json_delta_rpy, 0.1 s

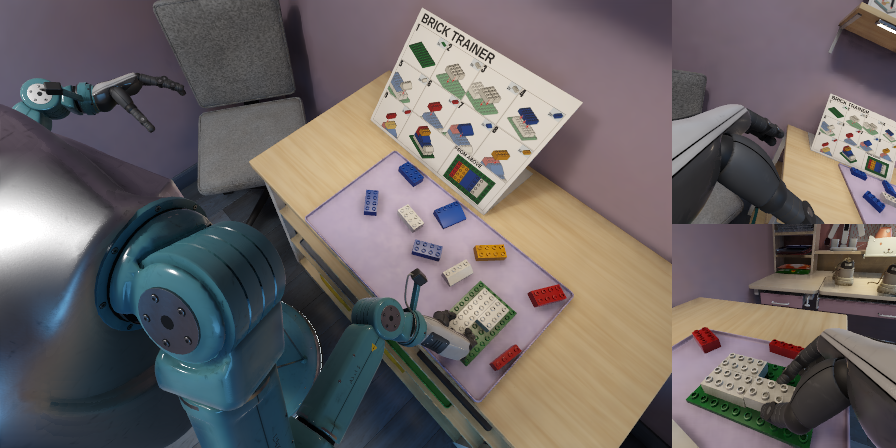R 238 -518 35, 60 -27 -75, -42 -91 0, 15, tips 16 25 124, 15 65 125, 6 45 63. L 386 232 220, 5 -91 -41, -100 -2 -8, 96, tips 15 12 123, 21 -106 124, 4 -106 125. Base. Camera 22 -382 748, 41 23 -88, 41 -91 -5

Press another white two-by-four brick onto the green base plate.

{"right": {"position": {"x": -0.2, "y": 0.8, "z": -2.0}, "grip": 0.00}}
